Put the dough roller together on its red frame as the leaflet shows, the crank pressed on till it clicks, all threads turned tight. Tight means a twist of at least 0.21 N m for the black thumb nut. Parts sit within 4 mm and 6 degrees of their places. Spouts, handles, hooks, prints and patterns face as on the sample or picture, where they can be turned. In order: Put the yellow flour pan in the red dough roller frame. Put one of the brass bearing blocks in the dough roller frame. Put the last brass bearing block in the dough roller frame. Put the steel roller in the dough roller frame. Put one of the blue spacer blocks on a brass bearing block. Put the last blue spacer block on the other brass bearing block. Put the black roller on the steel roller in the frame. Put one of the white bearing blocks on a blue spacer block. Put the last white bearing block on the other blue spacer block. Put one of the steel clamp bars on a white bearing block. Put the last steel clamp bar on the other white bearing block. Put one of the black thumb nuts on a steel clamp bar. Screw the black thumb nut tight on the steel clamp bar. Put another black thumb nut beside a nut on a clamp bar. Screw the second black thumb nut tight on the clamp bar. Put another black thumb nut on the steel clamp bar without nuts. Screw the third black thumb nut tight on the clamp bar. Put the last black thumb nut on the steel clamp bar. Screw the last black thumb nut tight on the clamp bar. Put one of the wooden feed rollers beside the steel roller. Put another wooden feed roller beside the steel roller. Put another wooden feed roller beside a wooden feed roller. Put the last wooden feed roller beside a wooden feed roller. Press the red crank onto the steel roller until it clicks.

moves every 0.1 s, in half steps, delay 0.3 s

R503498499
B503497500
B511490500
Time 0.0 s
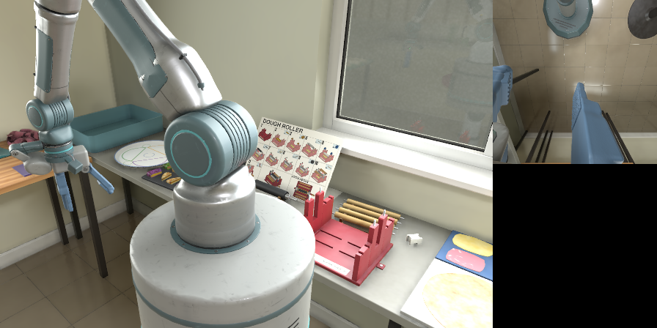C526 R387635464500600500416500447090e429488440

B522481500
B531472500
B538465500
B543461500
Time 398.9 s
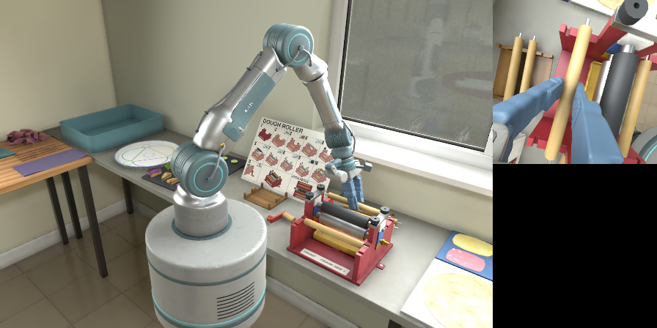C526 R593679533527594479435502424020e528541519

hold
hold
R496500501
R494504502
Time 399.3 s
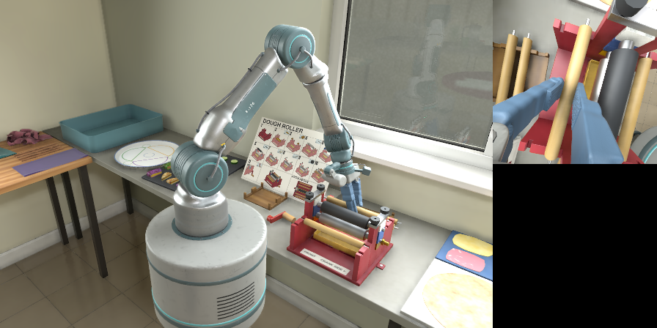C526 R592681532527594478435501424020e528542519

R496506501
R497508500
R499514498
R499518498
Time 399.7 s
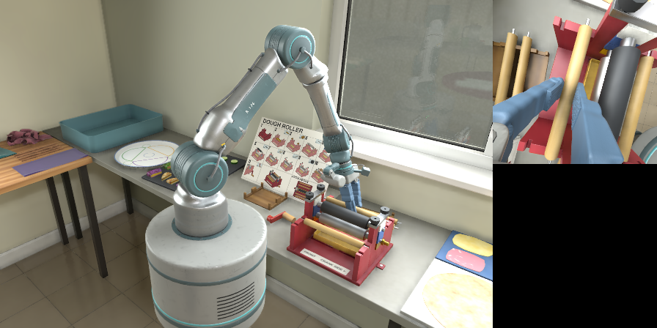C526 R592682532527594478435501424020e529542519

R499520498
R499518498
R499510498
hold
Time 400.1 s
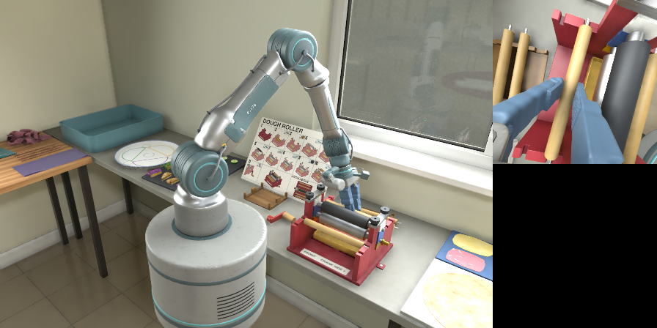C526 R592686532527594478435501424020e530544520

hold
R499500498498500501510
R499500498498500501508
R499500498500500500500
hold
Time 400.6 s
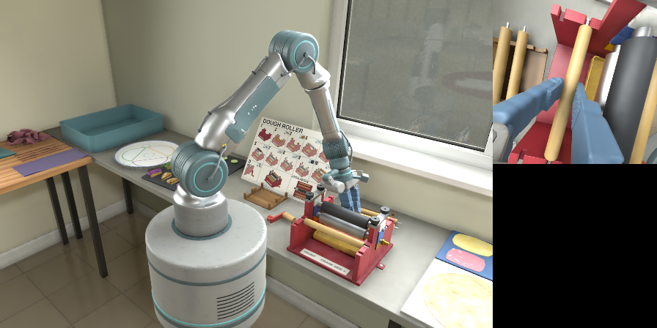C526 R592688532527594478435501424020e532546521

hold
hold
hold
hold
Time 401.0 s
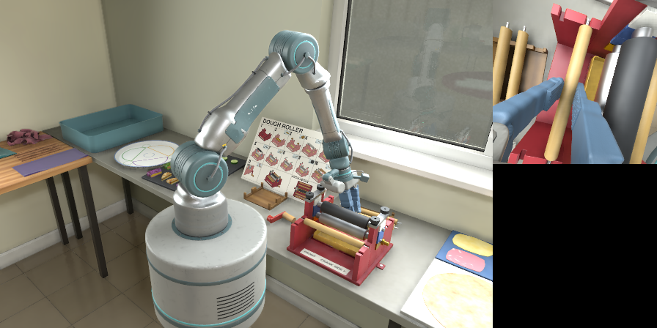C526 R592688533527594478435501424020e532546521

hold
R496496495
R495492497
R494486500
R495470504
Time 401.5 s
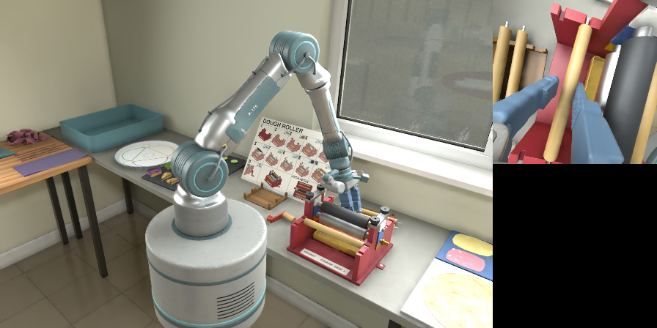C526 R592688532527594478435501424028e532546521

R497450505
R506436513503500503500
R517434525505498509500
R534450542508496512500
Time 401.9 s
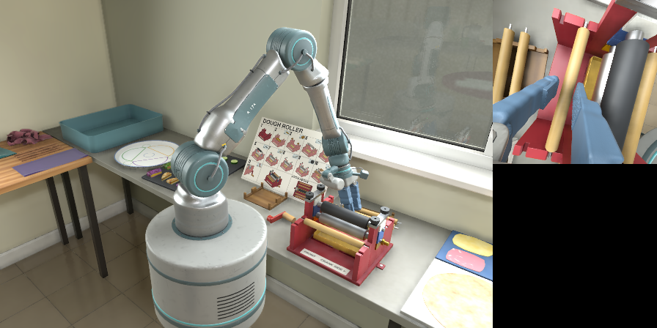C526 R591683533527594478435501424028e530544520

R548474559510494515500
R556498570513494518500
R561516574515494519500
R560534572517494518500
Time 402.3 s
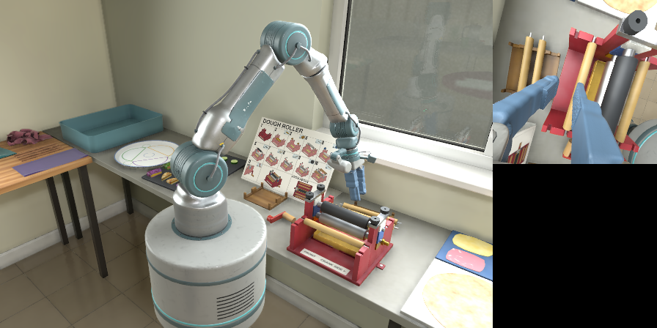C526 R596672540521596483436500423028e526539518

R556546568515494516500
R546558558513494513500
R534572542510496510500
R520574525507498507500
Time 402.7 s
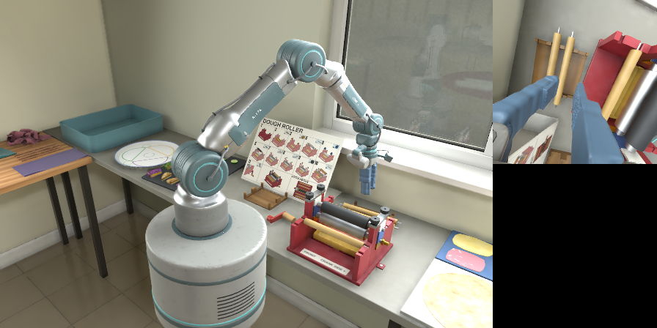C526 R610677557507599493440499420028e537552523

R511566512
R504548502
R500528500
R499512498502500499500
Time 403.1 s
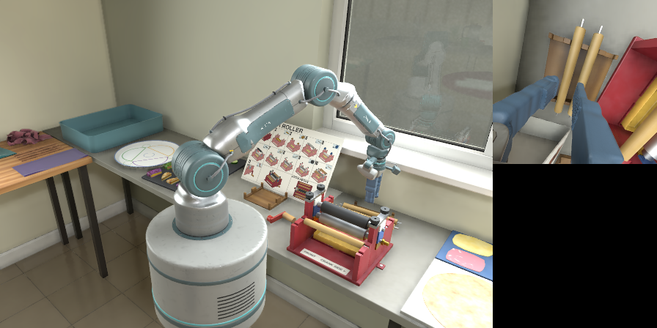C526 R616692565499600499442499418028e548570527

R499504498
hold
R499500498
hold
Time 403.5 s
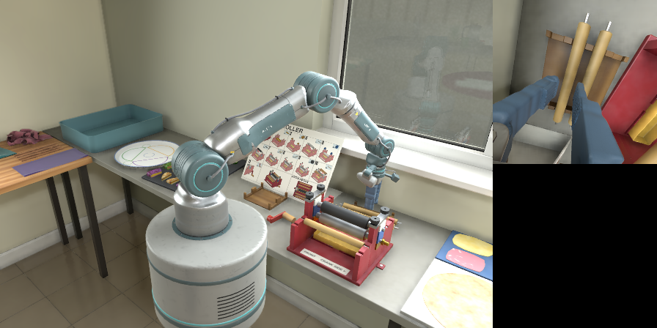C526 R617698566500600500442500418028e550575529

hold
R497496500
hold
hold
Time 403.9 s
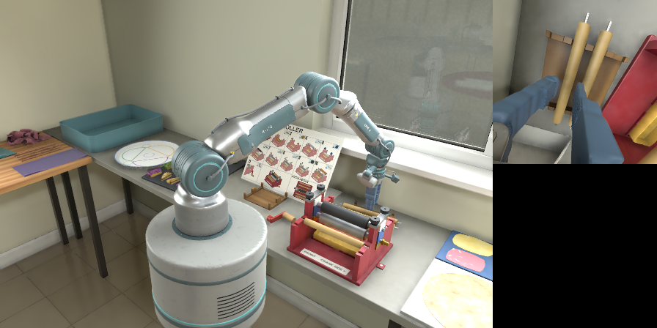C526 R617698566500600500442500418028e550576528

R499504498
R500510500
R500520500
R498528501
R498532501
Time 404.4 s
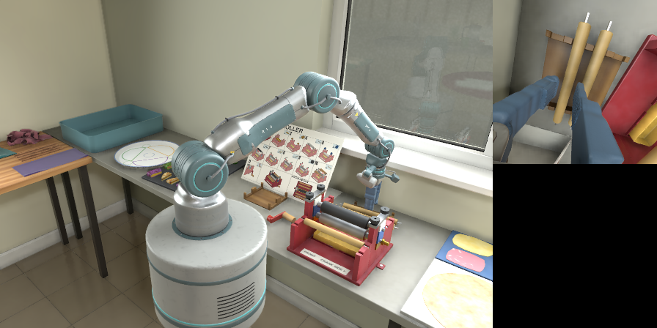C526 R617699566500600500442500418028e550576529

R501528502
R500520500
R499510498
R499502498
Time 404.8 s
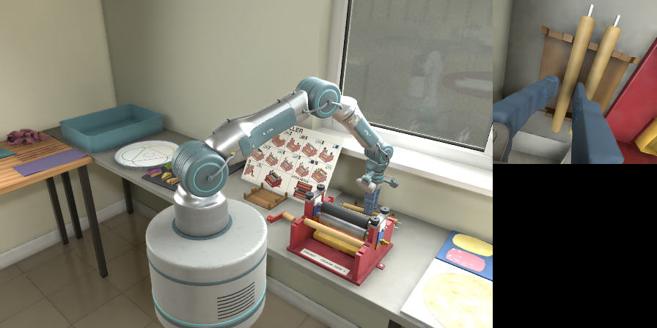C526 R617705566500600500442500418028e552580530

hold
hold
R499498498500500500483
hold
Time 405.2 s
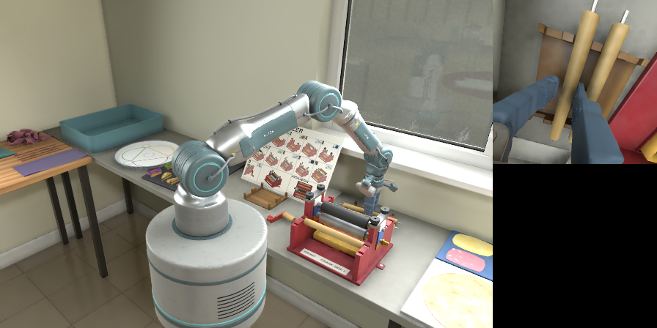C526 R617708566500600500442500418028e553583530

hold
R497496500
hold
hold
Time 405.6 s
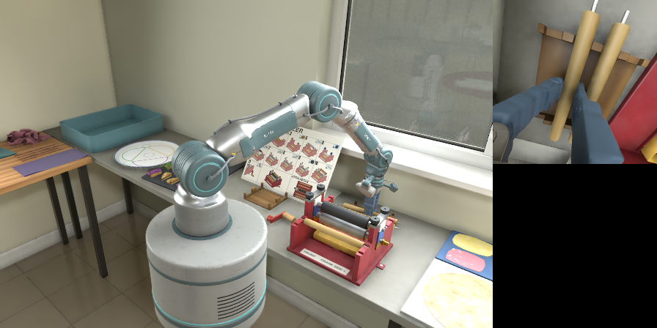C526 R617708566500600500442500418021e553583530

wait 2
R499488498
R498476497
R494456492
R487438485500502500500
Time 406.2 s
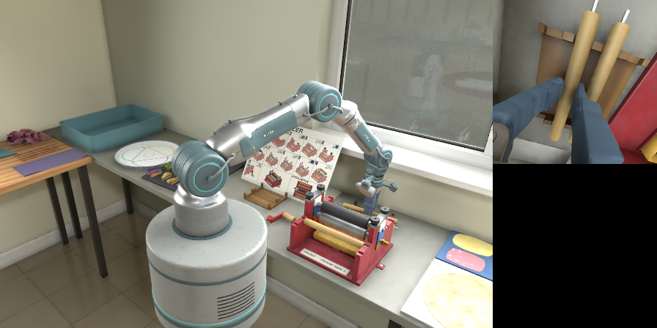C526 R617708566500600500442500418020e553583530

R478422472500504500500
R468416459500506500500
R457422445500506500500
R449434435500506500500
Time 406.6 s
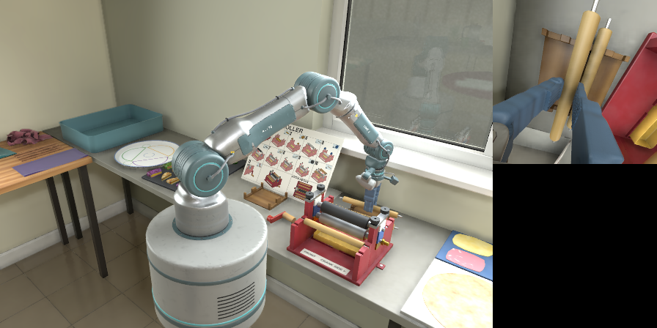C526 R615698564500600500441500419020e550575528

R447450430500506503500
R447466432500506503500
R456486445
R468500461498502501500
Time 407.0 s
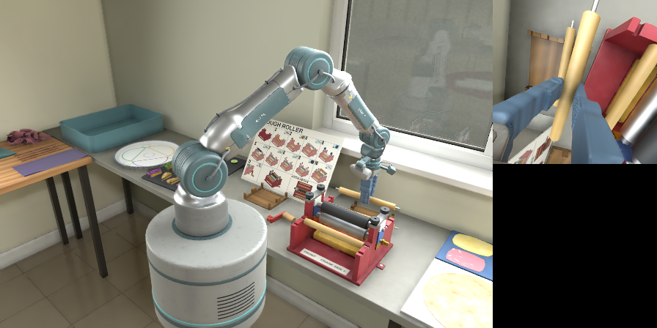C526 R606682552501600501438502422020e542556520

R482508478498502501500
R492510491
R497506497
hold
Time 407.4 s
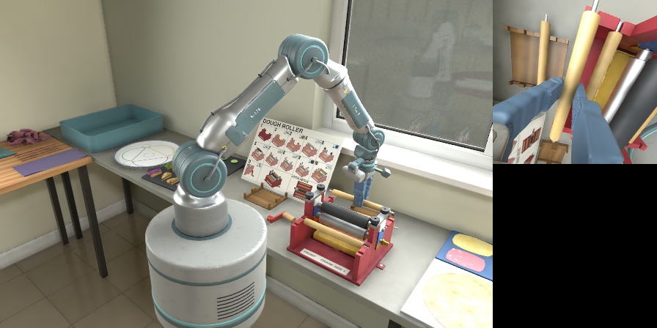C526 R598680541500600501436501423020e537547514

hold
R497502500
R497506500499502498500
R497508500
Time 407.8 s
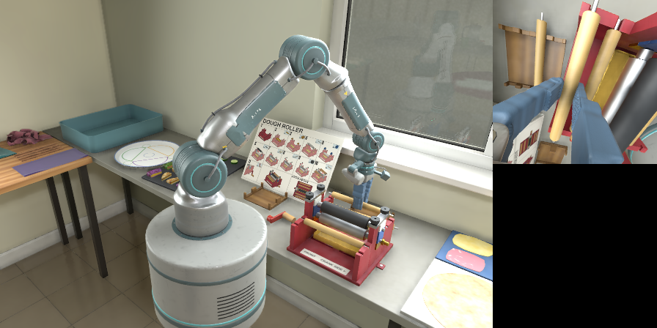C526 R598682541500600500435500424020e538548514

R499508498
R499512498
R499516498
R499520498
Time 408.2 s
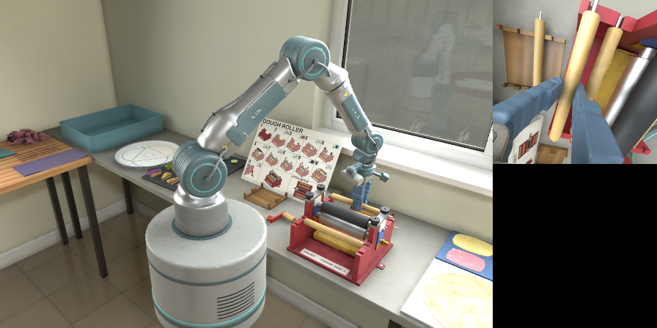C526 R598684541501600500435500424020e538549514

R499518498
R497510500
hold
hold
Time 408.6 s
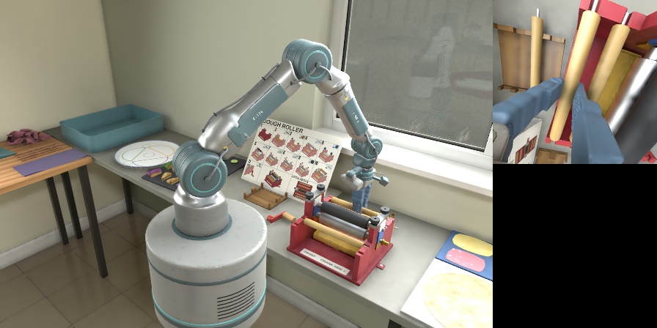C526 R598688541501600500435500424020e540551515

R496506498500500500510
R496506498500500500508
hold
hold
hold
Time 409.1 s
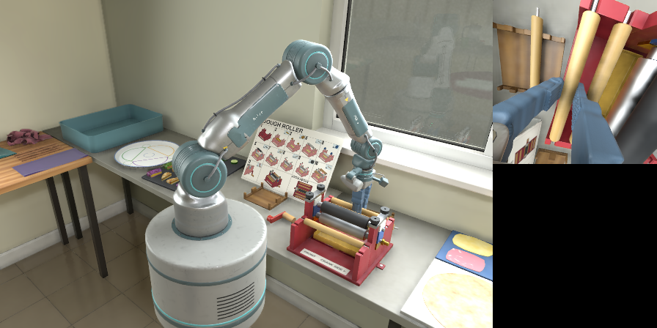C526 R598688541501600500435501424020e540551515

R499494498
hold
R497496497
R497492497
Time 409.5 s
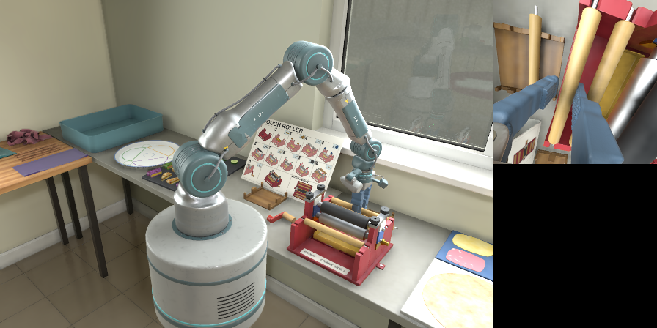C526 R598689541501600500435501424028e541552515

R497484497
R497468500
R500450503
R508446512500498500500
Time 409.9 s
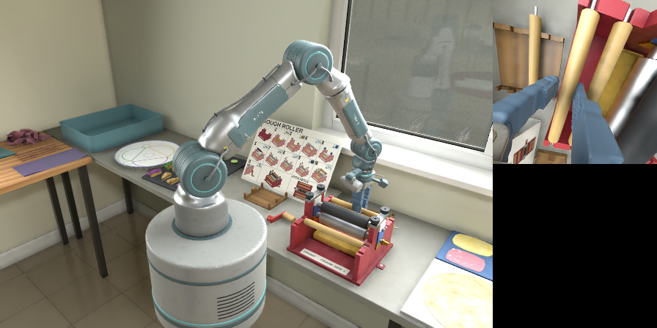C526 R598689541501600500435501424028e540551515

R517454523500496500500
R527482535500494503500
R535518546500492503500
R540550550500492500500
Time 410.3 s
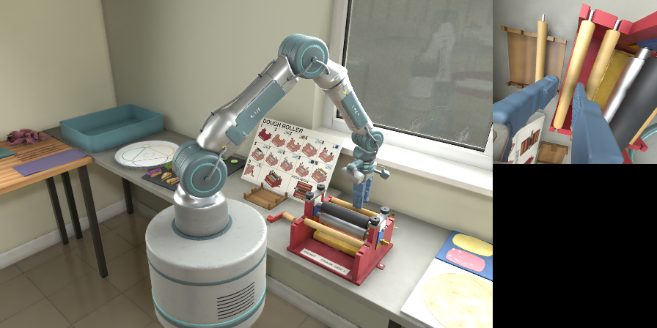C526 R598680542501600500435501424028e537547514

R537568547502492499500
R528570537502492499500
R518562524
R509544513
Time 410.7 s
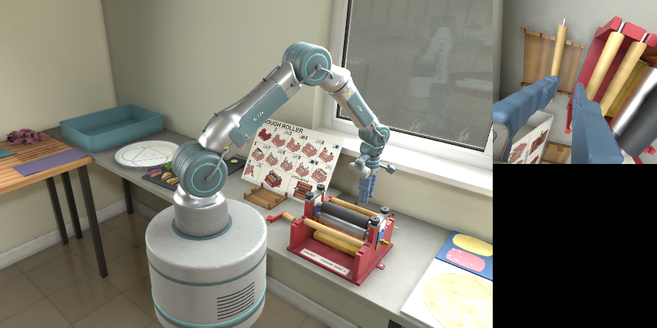C526 R606682551500600500439499420028e542555519

R503524505
R500510500
R499504498
R499502498
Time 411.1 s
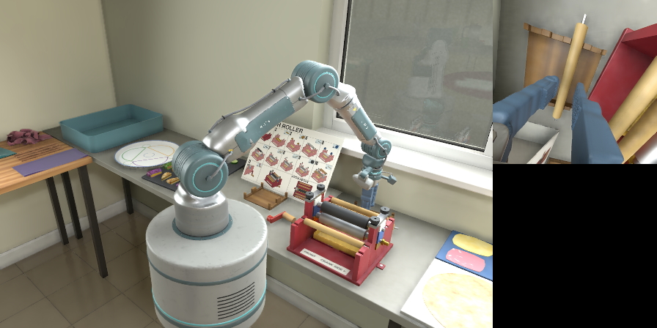C526 R611696557499600500442499418028e548567524

hold
R499498498500498500500
hold
hold
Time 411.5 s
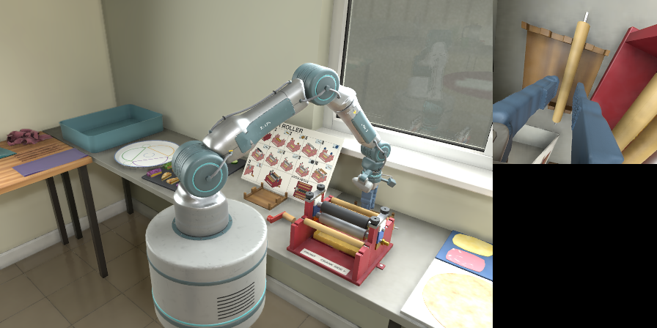C526 R611698557500600500442500418028e548568525

R498502501
R499510503
R502522503
R501528502
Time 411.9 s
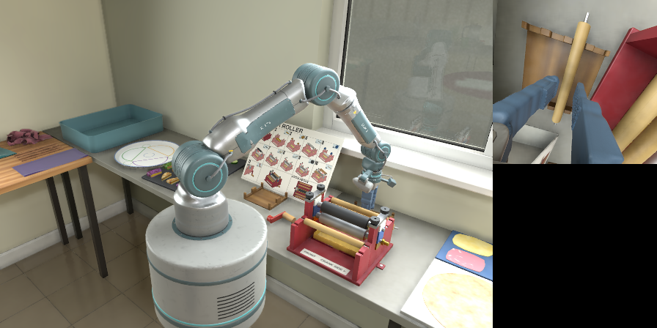C526 R611698557500600500443500418028e549569525

R500530500
R500528500
R500520500
R498512501
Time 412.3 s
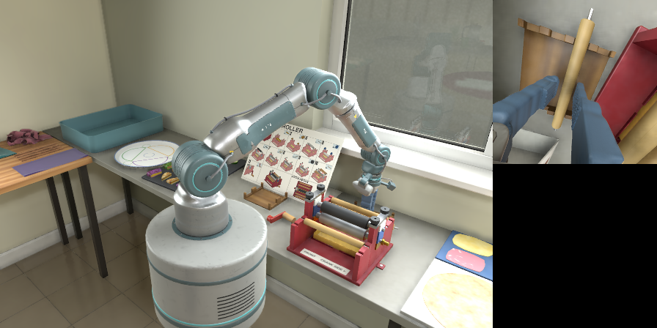C526 R611703558500600500443500418028e550572526

hold
R499498498
R499498498499500498483
hold
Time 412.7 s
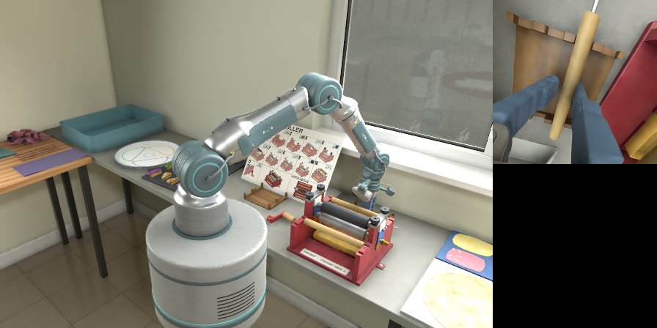C526 R612708558500600500443500418028e552576527

R497498499500500500500
hold
hold
hold
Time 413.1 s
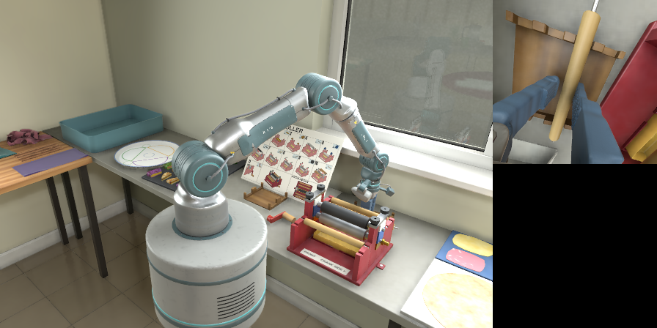C526 R612708558500600500443500418022e551576527

R499488498500500500490
R499476498
R499456498
R499436498
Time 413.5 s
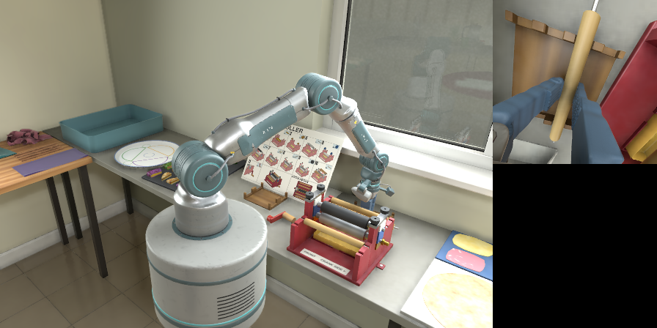C526 R612708558500600500443500418020e551576527

R500414500
R497400499
R496392498500502500500
R495392496500506500500
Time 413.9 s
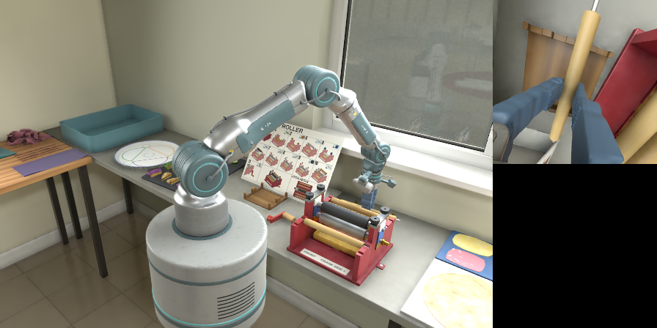C526 R612697558501600500443500418020e549570525

R490398490501516502500
R484408482500528503500
R475426471498546501500
R468444464500560500500
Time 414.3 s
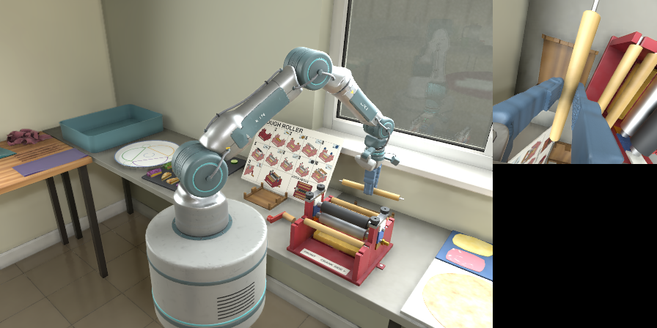C526 R611675558501600500440501420020e542557522

R463464458500568500500
R461478455500572500500
R461488454500576500500
R459492454499576502500
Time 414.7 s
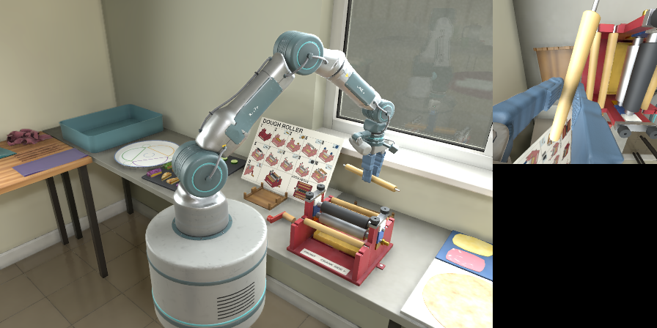C526 R606660551501600500415501448020e534545516

R460492453500576502500
R460492454500576500500
R459492454500576500500
R460492454500574500500
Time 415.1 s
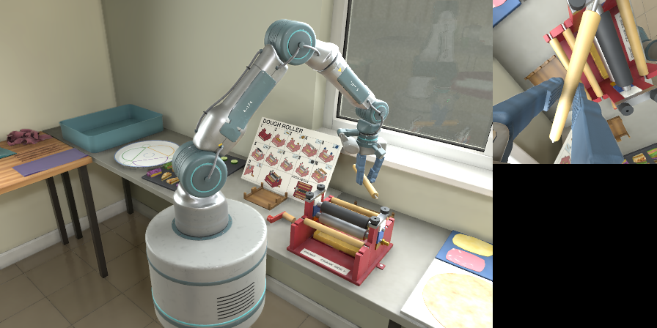C526 R597658541500600500400500502020e528538510

R460492454498574501500
R460492454498576501500
R460492455500576500500
R461492454500576500500
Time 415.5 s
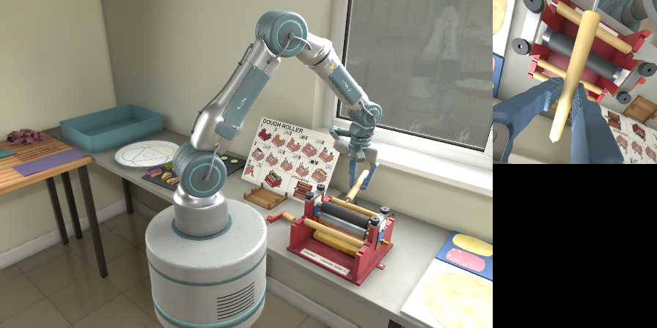C526 R590657533501600501414500550020e521532505

R459492454500576500500
R460494455499574502500
R460494455499574502500
R460496454500576502500
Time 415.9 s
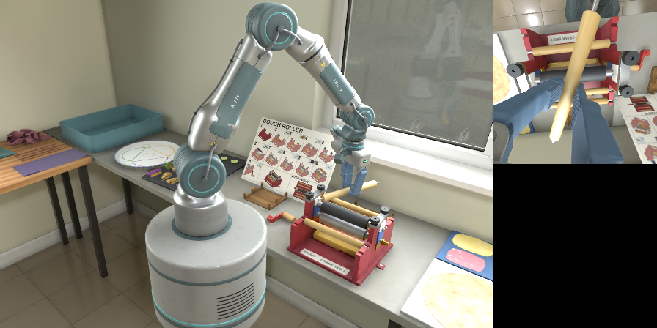C526 R581656522501600501462500592020e515527499

R460502454500576500500
R461514456498572500500
R465534462498564501500
R472554468498554501500
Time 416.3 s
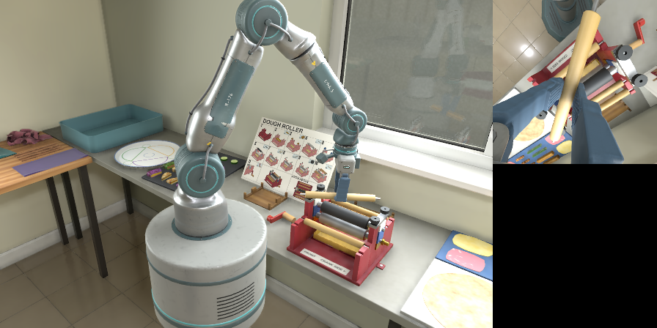C526 R572655512500600501518499598020e508523494

R481574478500536500500
R488582486500520500500
R492576493500510500500
R496560498
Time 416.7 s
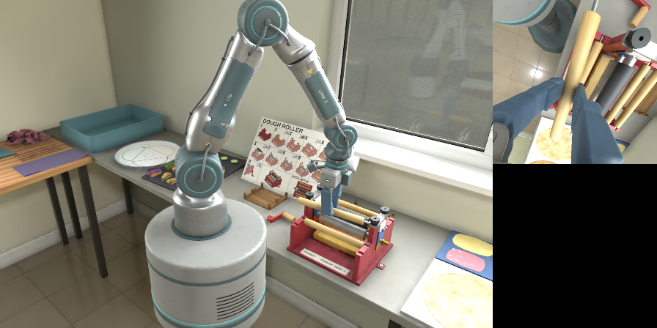C526 R566665504500600501559500581020e509523492

R497536500
R497516500
R497506500
hold
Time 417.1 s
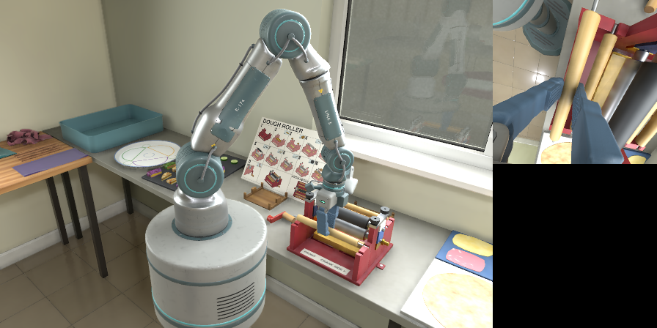C526 R565681503499600501565500576020e522530494

hold
hold
R500496497
R503496495499502498500
R502502496
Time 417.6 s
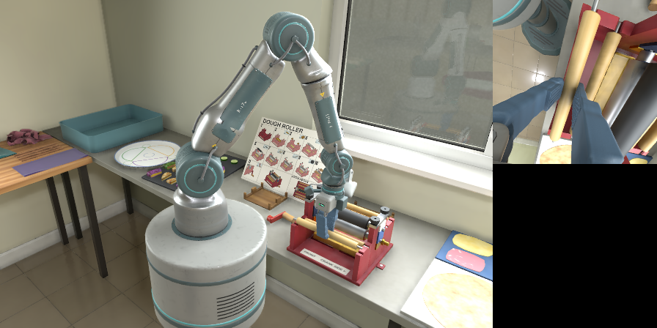C526 R565682503500600501564500576020e525532494

R499508498
R497514500
R497518500
R497520500
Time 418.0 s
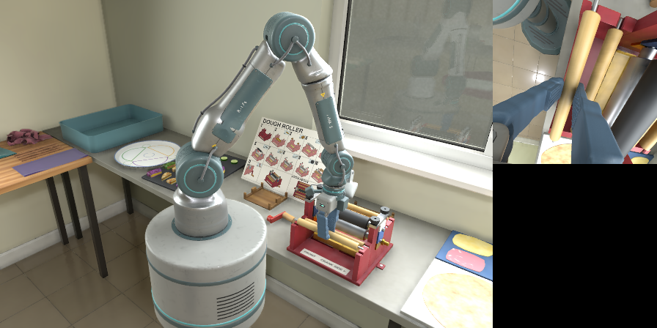C526 R565683502500600500565500576020e525532494

R499518498
R499510498
hold
hold
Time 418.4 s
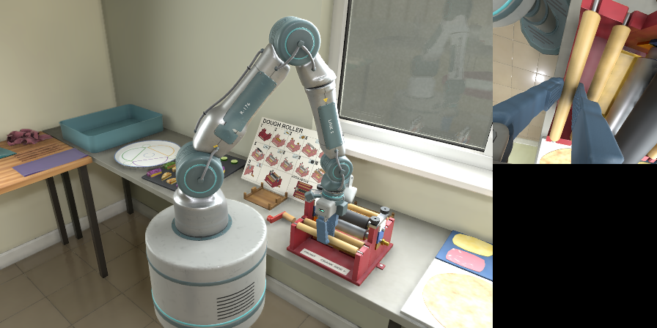C526 R565687502500600500565500576020e529535495

R498502501502500499510
R498502501502500499508
R497502500500500500500
hold
hold
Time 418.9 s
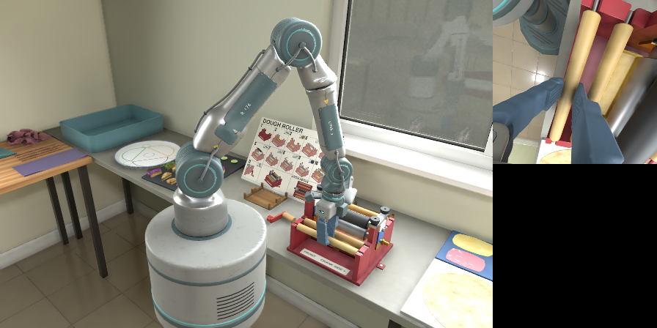C526 R565688502500600501565499576020e530535495

hold
R498496501
R501494502
hold
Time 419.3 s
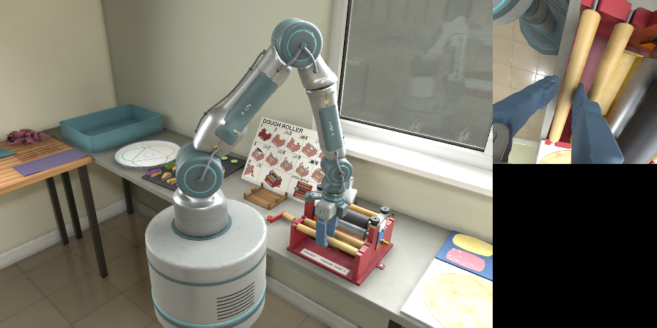C526 R565689502500600500565500576028e530536495

hold
hold
R497490500
R497478503
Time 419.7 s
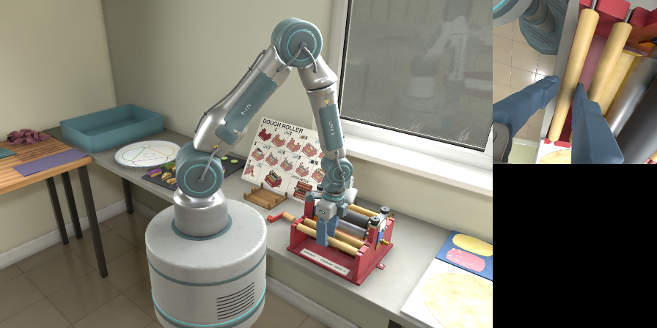C526 R566688502500600501565499576028e530536495

R497460505
R493442511500502500500
R488426523
R485418537500502500500
R481422554500504500500
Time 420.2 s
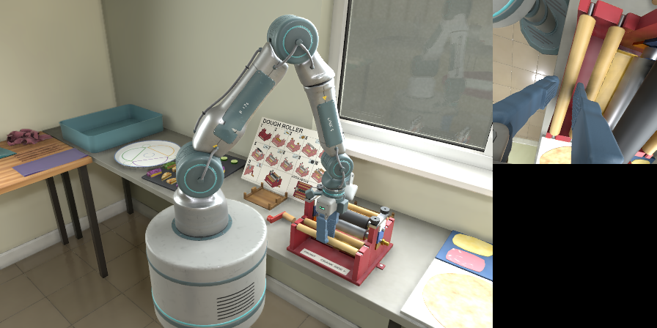C526 R566684503500600501565499576028e526533495

R476432569500504500500
R471448582500504500500
R470460589501504501500
R468474595501504501500
